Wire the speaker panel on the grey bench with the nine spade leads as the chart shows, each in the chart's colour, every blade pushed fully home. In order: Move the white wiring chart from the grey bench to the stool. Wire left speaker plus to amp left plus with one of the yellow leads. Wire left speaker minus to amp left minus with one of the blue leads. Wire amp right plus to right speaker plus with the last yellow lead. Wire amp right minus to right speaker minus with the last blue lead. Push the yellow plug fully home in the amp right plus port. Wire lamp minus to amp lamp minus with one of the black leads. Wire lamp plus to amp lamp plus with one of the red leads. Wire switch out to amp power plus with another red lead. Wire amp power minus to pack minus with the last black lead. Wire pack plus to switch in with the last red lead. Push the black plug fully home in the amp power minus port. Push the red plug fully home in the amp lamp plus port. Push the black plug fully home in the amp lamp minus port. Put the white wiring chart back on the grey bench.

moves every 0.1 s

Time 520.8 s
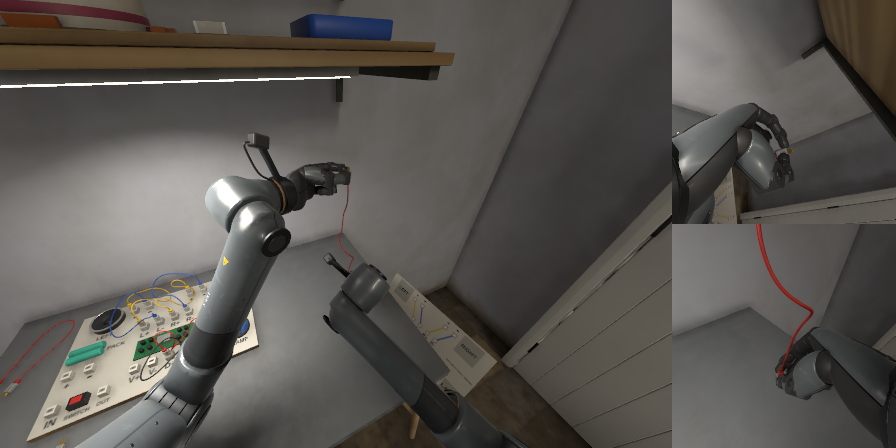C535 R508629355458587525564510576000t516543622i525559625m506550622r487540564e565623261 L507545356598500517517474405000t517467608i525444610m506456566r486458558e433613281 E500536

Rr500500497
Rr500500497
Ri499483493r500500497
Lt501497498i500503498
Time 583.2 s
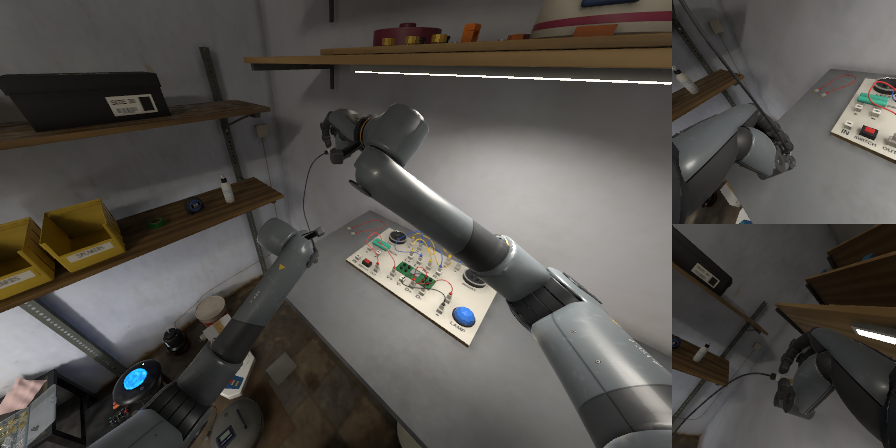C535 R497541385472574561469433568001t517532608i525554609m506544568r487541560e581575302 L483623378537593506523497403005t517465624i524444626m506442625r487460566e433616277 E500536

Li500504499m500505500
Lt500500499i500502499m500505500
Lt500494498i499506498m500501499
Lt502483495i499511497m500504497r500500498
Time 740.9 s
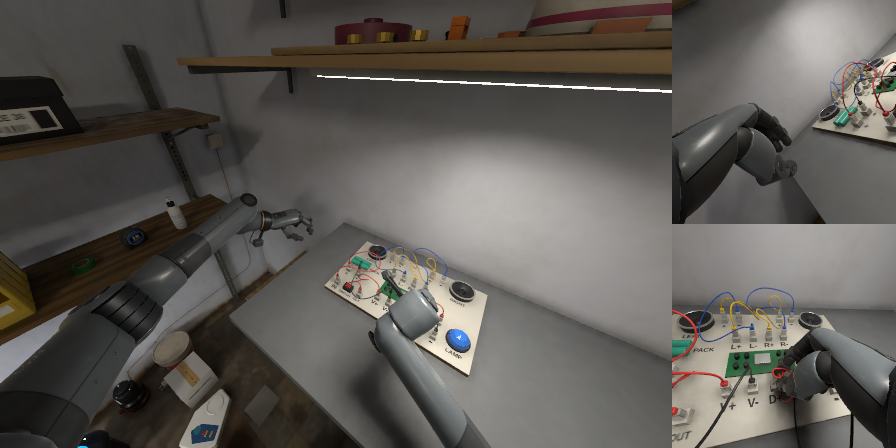C535 R548640345478590538591505541000t514540623i524555625m506545563r487541558e571627239 L473622404544587523423549458022t517472623i525434625m506434624r487460566e414580300 E500536

R498500501496500495500
R498501501497500496500
R498501501497500496500
R498501501496500495500e501498511
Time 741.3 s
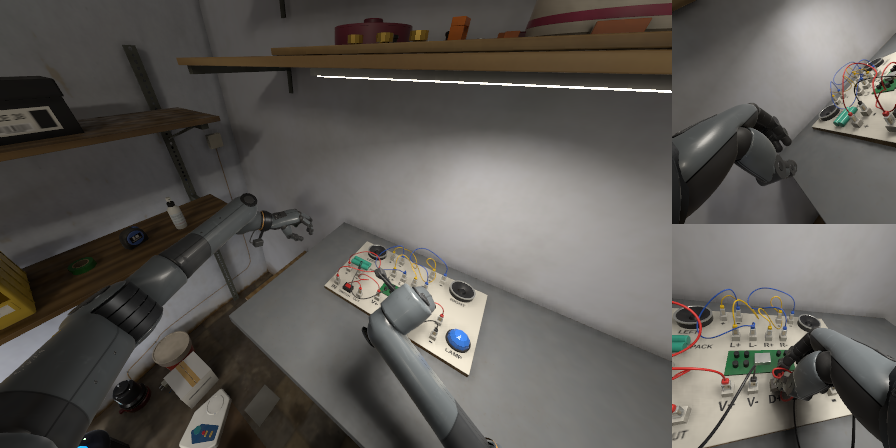C535 R548639345484593533592501540000t513541623i524555625m506545563r487542557e570627243 L473622404544587523423549458022t517472623i525434625m506434624r487460566e414580300 E500536

R498502501496500495500
R499503501497500496500
R499505501498500498500
R499507500
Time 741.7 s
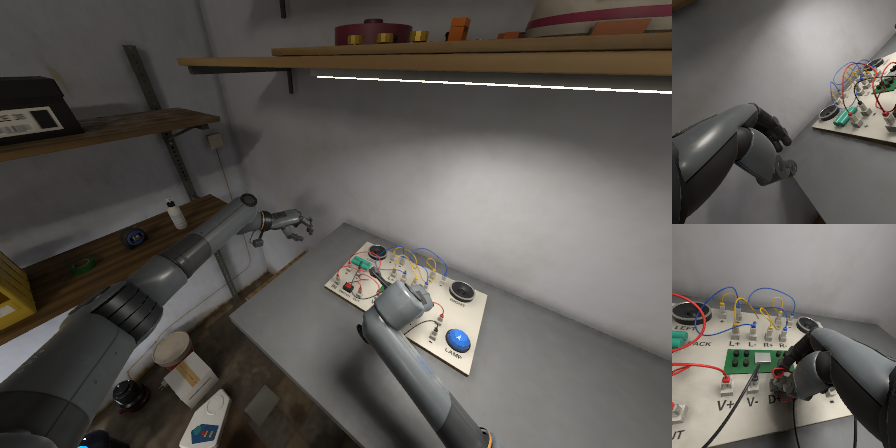C535 R548640346489595531592498540000t513541623i524555625m506545563r487542557e570626247 L473622404544587523424549458022t517472623i525434625m506434624r487460566e414580300 E500536

R500509500
R500510500
R500512500
R500514500
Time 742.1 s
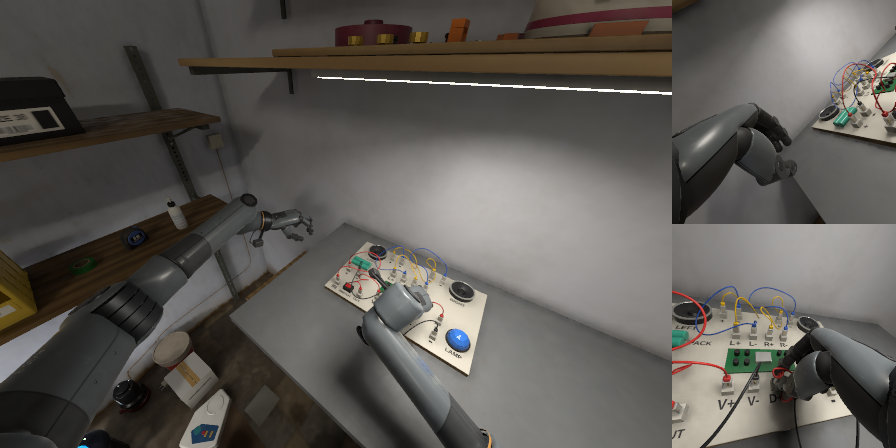C535 R548641346489594532592497540000t513541623i524555625m506545563r487542557e570626247 L473622405544587523424549459022t517472623i525434625m506434624r487460566e414580301 E500536

R501500501499500500500
hold
hold
hold
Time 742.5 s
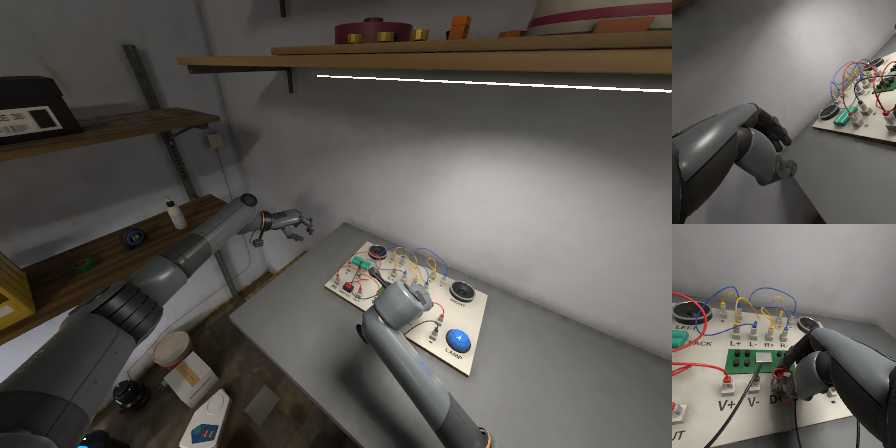C535 R547640346489595531592498540000t513541623i524554625m506545563r487542557e570626247 L473622404544587523424549458022t517472623i525434625m506434624r487460566e414580300 E500536

hold
hold
R501501499499500500500t506515494i499482492m500500501r500501500
Rt505504498i499493496m500499504r500500503
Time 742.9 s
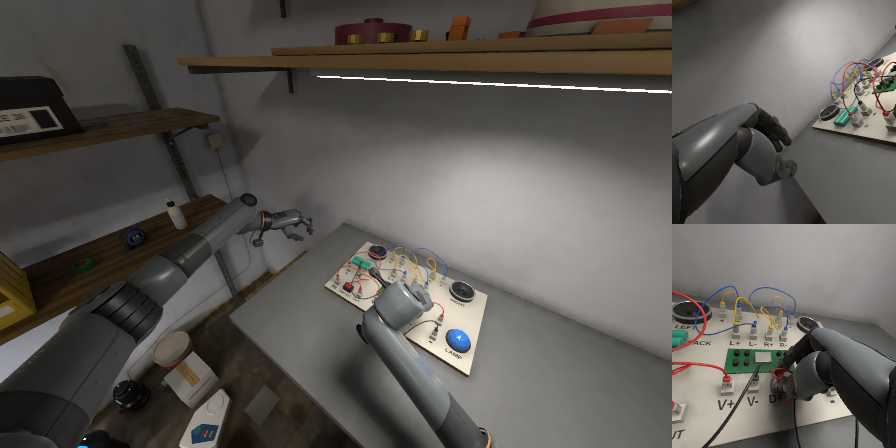C535 R548640346489595530592498540000t513540623i524554625m506545564r486542557e570626247 L473622404544587523424549458022t517472623i525434625m506434624r487460566e414580300 E500536

Rt504490500i501508499m500498508r500498508
Rt504483501i502515500m500500506r500499507
Rt503483501i501516501m500500507r500500506
Rt501489501i501510501m500501507r500500504
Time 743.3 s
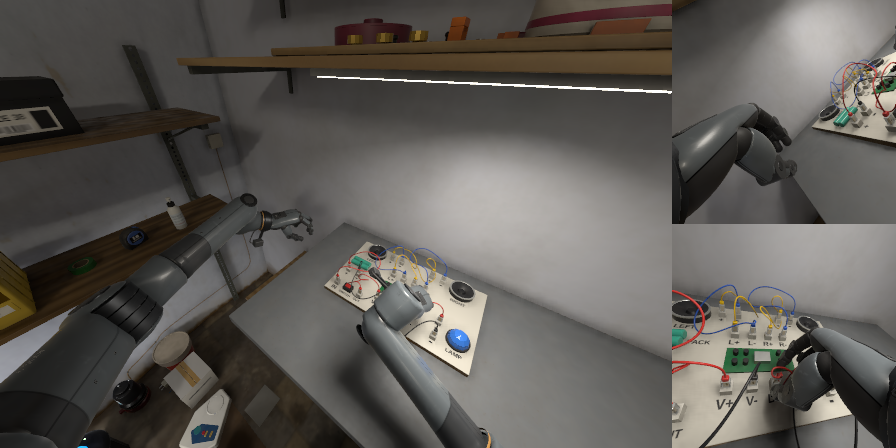C535 R548640346489595530592498540016t517524624i526569625m506543572r487541565e570626247 L473622404544587523424549458022t517472623i525434625m506434624r487460566e414580300 E500536

Rt500497500i500503500m500501507r500499502
hold
Ri500499500
R500501501
Re507497503
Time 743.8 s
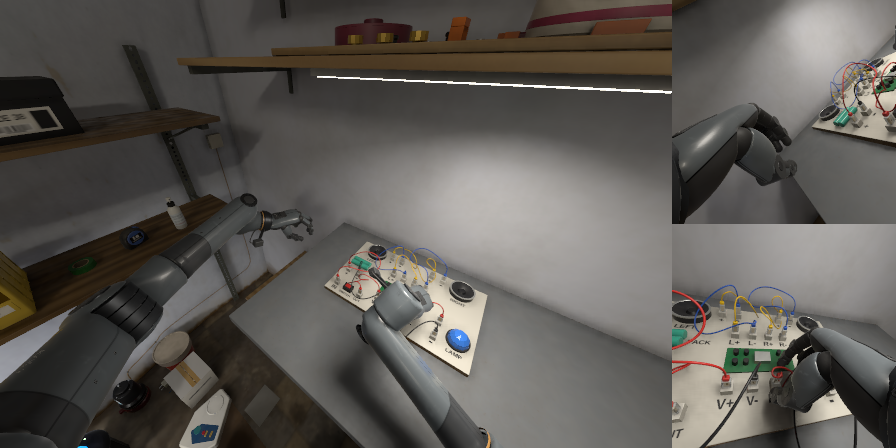C535 R548640346489595530592498540018t517523623i526570625m506544577r487540566e570626247 L473622404544587523424549458022t517472623i525434625m506434624r487460566e414580300 E500536

Rm500501500e524491510
Re536485517
R501501500e540481520
R500501500499499501500m500500499e538478521
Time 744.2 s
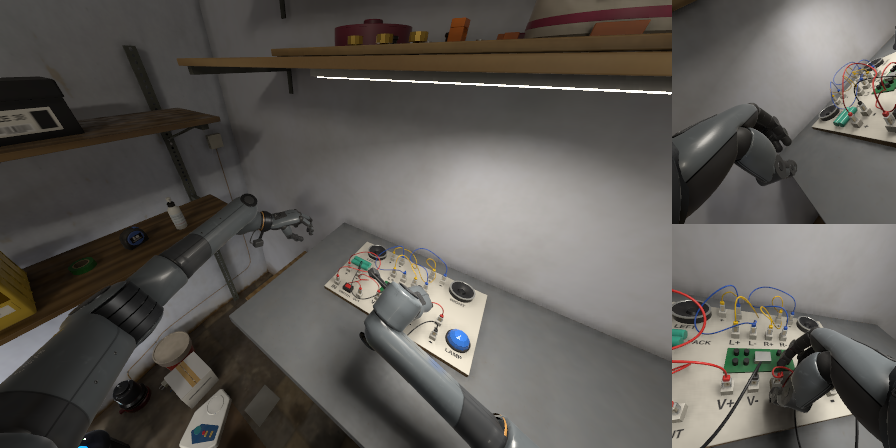C535 R547640346489595531592497540018t517523623i526570625m506544576r487540566e582621253 L473622404544587523424549458022t517472623i525434625m506434624r487460566e414580300 E500536

Re535474522
Re532471523
R501501500e529469523
Re526467523
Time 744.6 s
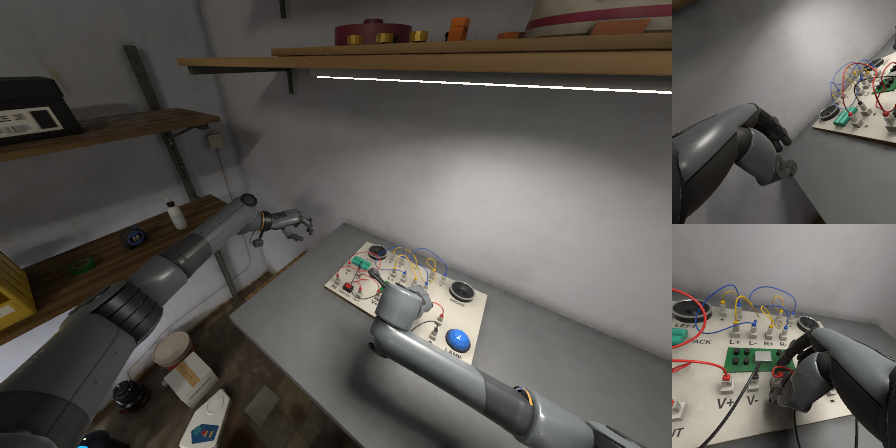C535 R547640346489595530591498540018t517523623i526570625m506544575r487540566e596609262 L473622404544587523424549458022t517472623i525434625m506434624r487460566e414580300 E500536

Re523465523
Re519464523
R500501499499500500500e515463523
Rm500499500e512463522
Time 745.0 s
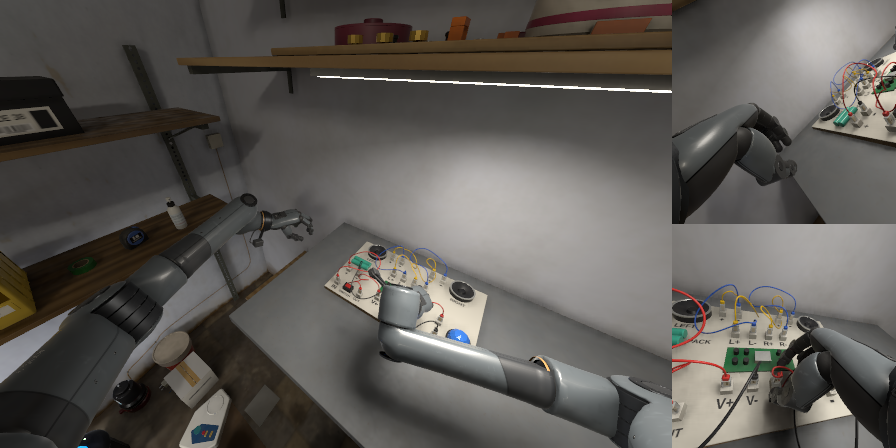C535 R547640346489595530592498540018t517523623i526570625m506544575r487540566e605594272 L473622404544587523424549458022t517472623i525434625m506434624r487460566e414580300 E500536

Re509463520
R501500500e507466517
R501499500e504479510
R501496500
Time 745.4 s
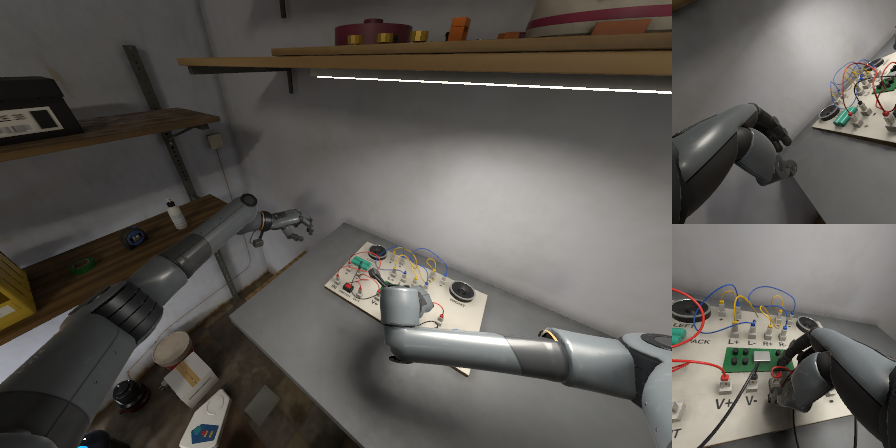C535 R548640346489595530592498540017t517523623i526570625m506543575r487540566e608581279 L473622404544587523424549458022t517472623i525434625m506434624r487460566e414580300 E500536

R500491501
R501485501m500501500
R501479501
R500473501
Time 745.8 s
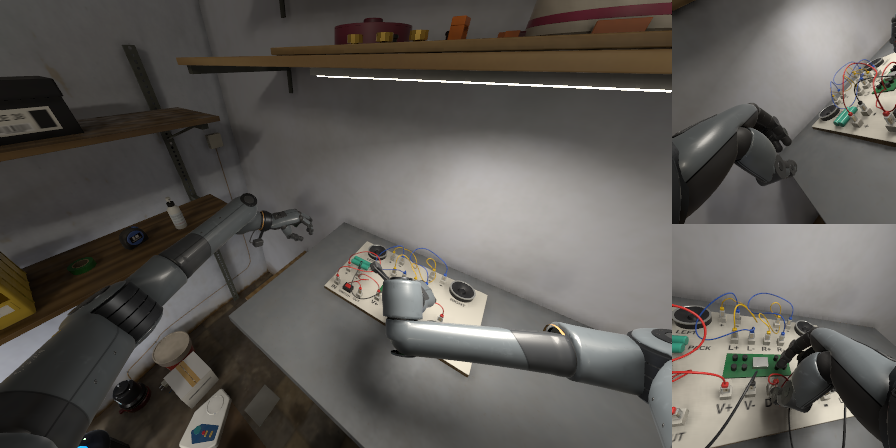C535 R548634346489595530591498540018t517523623i526570625m506544575r487540566e608578279 L473622404544587523423549458022t517472623i525434625m506434624r487460566e414580300 E500536

R500469501e503486503
R500464501e504478505
R499460501499498499500e504477505
R497460500498495498500e503480504
